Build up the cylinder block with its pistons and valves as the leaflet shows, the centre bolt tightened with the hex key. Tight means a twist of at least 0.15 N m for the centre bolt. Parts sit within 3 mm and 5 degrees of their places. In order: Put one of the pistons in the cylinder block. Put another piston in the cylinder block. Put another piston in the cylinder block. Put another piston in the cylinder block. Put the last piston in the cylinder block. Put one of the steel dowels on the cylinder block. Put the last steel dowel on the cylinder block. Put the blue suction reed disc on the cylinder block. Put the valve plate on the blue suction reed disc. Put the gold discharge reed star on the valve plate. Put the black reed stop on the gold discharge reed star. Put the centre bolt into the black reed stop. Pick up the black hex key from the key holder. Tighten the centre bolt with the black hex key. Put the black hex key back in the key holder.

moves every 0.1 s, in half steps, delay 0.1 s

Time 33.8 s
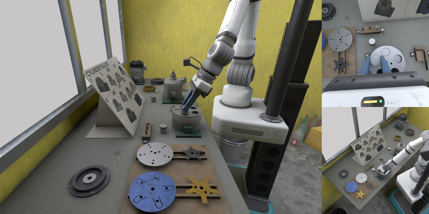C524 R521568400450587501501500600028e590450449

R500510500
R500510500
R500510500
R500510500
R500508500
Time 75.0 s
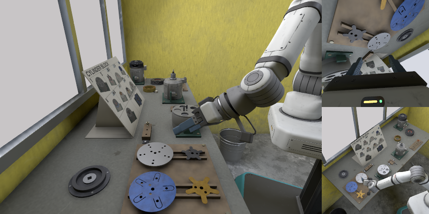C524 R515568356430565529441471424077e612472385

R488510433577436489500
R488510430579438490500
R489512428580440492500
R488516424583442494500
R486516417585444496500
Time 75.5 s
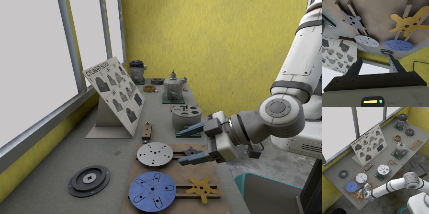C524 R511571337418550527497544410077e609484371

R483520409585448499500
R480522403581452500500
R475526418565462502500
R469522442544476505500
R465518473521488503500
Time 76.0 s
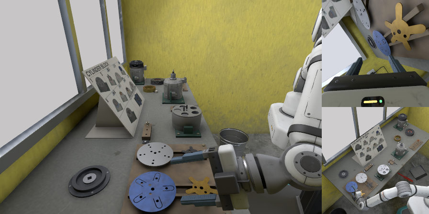C524 R506577315409534521525589462077e606501359

R467514495
R479506505
R492502503
R497500500
hold
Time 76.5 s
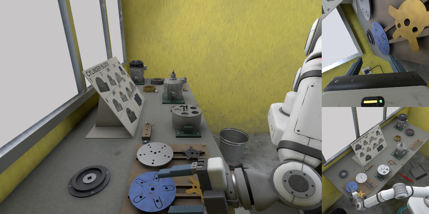C524 R500579314408532520525591468077e603504358

hold
hold
R503506500
R504512501
R499512507501500501500
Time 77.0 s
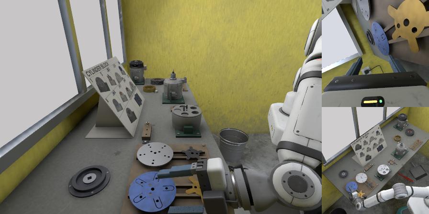C524 R500580314408532520525591467077e603505358

R492508515
R486504522500500500500
R484502523
R484502521
R487502515500500500460
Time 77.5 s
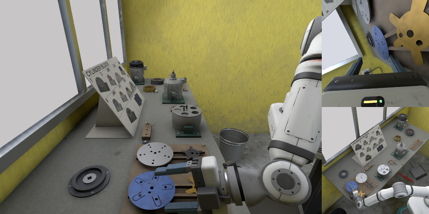C524 R498581318407532520525591468076e602505359

R491502510500500500460
R495502506500500500460
R499500501501500501460
R501498499501500501460
R501498499500500500460
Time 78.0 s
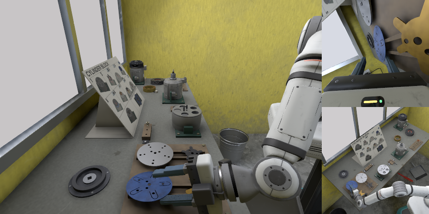C524 R497581320407532520524592468051e601505361

R500498500500500500460
R500498500500500500463
hold
hold
hold
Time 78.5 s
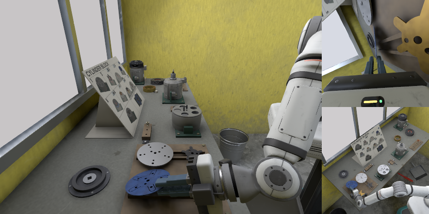C524 R497581319407532520525592468006e601505361

hold
hold
hold
R500482500
R500466503
R507450517501504501500
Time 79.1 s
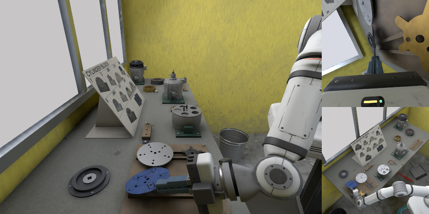C524 R497578319407532520525591468000e601503361

R513448539503508503500
R525454574506516503500
R535462604510524504500
R540468623514530505500
R542472630517534508500
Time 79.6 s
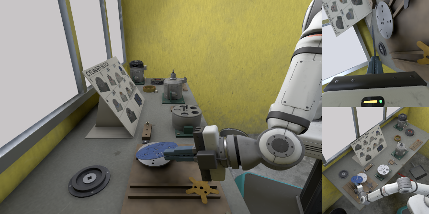C524 R504568339411528536518594471000e605490368

R543476631518536510500
R545478632519538512500
R548482632520538510500
R548484632523538510500
R549488631523536507500
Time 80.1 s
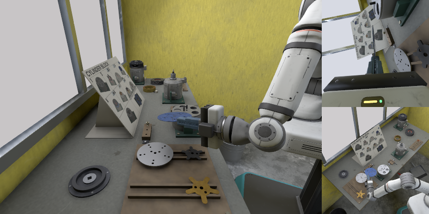C524 R515563372425512565502599484000e604485374

R546494625523534505500
R539506608521528500500
R530520583520522499500
R518530546
R508532518
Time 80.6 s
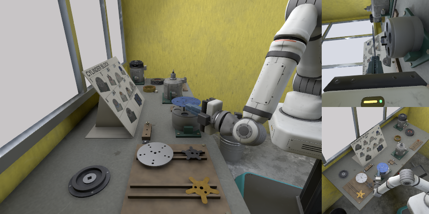C524 R524564396440500580499600500000e600486379

R503520503500502500500
R500510500
hold
hold
R500498500
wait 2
R500504500503504500500
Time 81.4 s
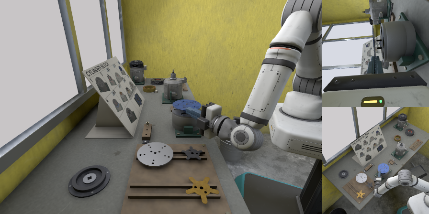C524 R524568396441500581499600500000e598489378

R497508500501508501500
R497508500
R500506500500502500500
R501504501
R500506500
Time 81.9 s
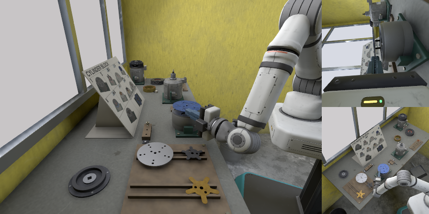C524 R524570396444499583499600500000e596491377

R500504500497500500500
R500502500494500500500
R500500500492500500500
R501502501492500500500
hold
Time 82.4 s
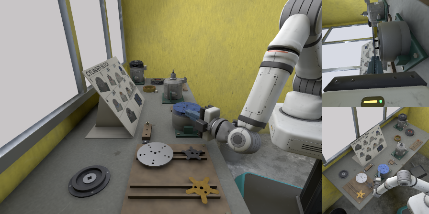C524 R524571396444503583499600496000e597490377

hold
R500500500
hold
R500500500500500500510
R500500500500500500508
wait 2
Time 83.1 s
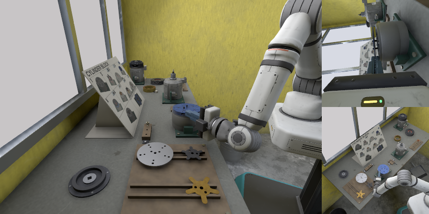C524 R524571396444504583499600494000e597490377

hold
R501496499
R501494496
R504494487
R505498480
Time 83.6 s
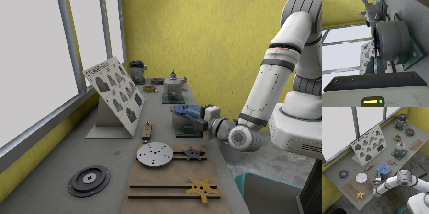C524 R524571396444504583499600494007e597490377

R505500477
R505498477
R504488474500498500500
R501480466497496500500
R484478437487482499500
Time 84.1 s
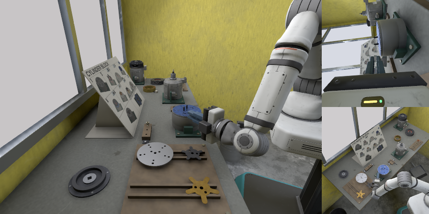C524 R525569390443504582499600494007e599490375

R466484407477468498540
R449500384471454493540
R441520374468446487540
R441536371471444484540
R447544377475448483540
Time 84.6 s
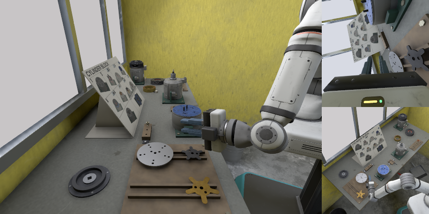C524 R514569364421523556510596474024e605486373

R451546408482462487540
R453540444490478491538
R456530480494490495500
R466520499
R481508507
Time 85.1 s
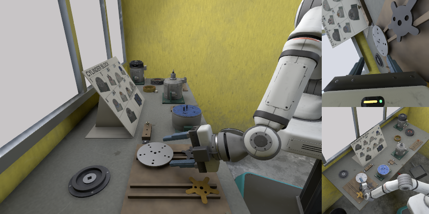C524 R502578347413535533525591468069e602490371

R492504506
hold
hold
hold
R501506499
R501512499
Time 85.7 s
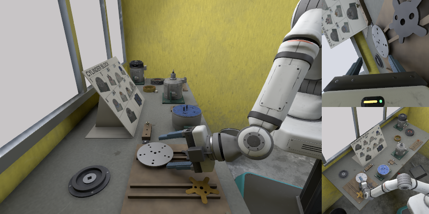C524 R501579348413536533525591468076e600492372

R497512506
R491506513
R486502522
R484502521
R485500519
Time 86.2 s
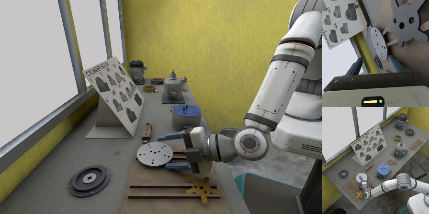C524 R499581351413536533525591468076e599493373

R487500518500500503500
hold
hold
R499500501
R499500501501500499460
R499500501501500499460
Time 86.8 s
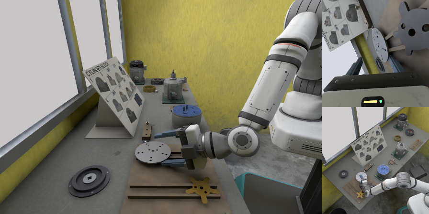C524 R497581353412535533524591467076e598493374

R499500501500500500460
R500498500500500500460
R500498500500500500460
R500498500500500500460
R500498500500500500461
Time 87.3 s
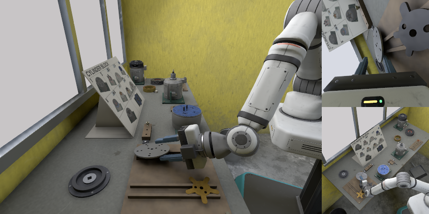C524 R497581353412535533525591468039e597493374

hold
hold
hold
hold
hold
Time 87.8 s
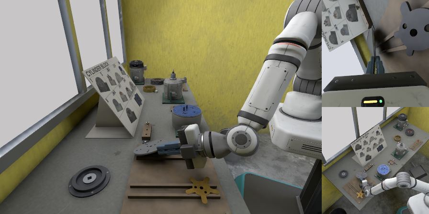C524 R497581353412535533525591468004e597493374

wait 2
R501484499
R503466500501498501500
R513448506507494504500
R528444520517486508500
R552448541532472513500
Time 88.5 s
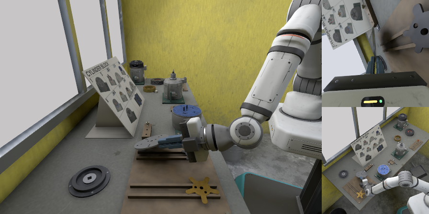C524 R499573355410532530525593474004e601486377

R571456559542460516500
R578464568543450518500
R573472566538446518500
R564478566529446516500
R561482566518448513500
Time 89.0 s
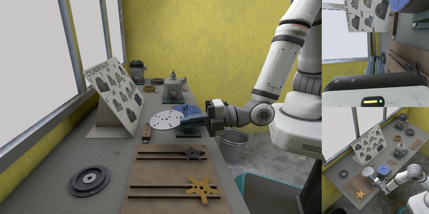C524 R517565371401514496513598514004e607472392

R556484569508450510500
R553486572499454507500
R548486578492458506500
R547488583485460505500
R543492596479464502500
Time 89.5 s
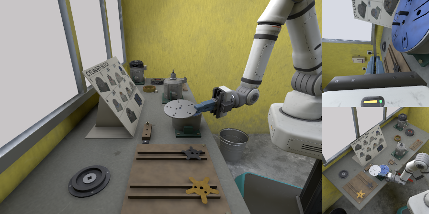C524 R530562387409508460502599517004e606467412

R538496604477470501500
R528508598479478500500
R517518577483486498500
R505528545
R500528518
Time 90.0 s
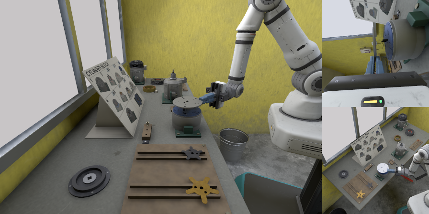C524 R539565410420501440502600500004e598472441

R497520503
R497510500
R500500500499500501500
R500498500
hold
hold
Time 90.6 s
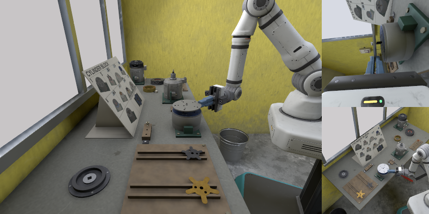C524 R538568410420501440501600500004e595475442

hold
R501500501500502506500
R501502501498504509500
R501504501498504509500
R501504501499504507500
R501504501500502506500
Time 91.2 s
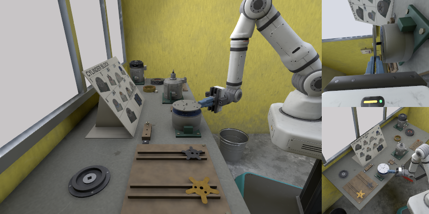C524 R538569410418497442498600499004e592478442

R503504500
R500504500
R500504500
R499504501501500499500
R500502503501500496500
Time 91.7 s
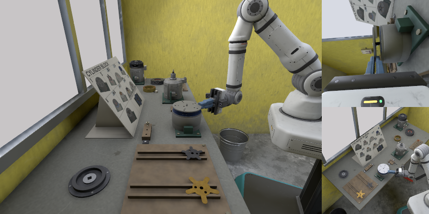C524 R539570410418496442496600499004e591480443

R501498501501500493500
R501498501501500493500
hold
hold
hold
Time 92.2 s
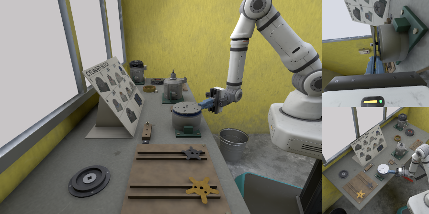C524 R539571410419502442502600501004e593477443

R500500500499502499510
R500500500499502499506
hold
R501498501500500503500
R501500501
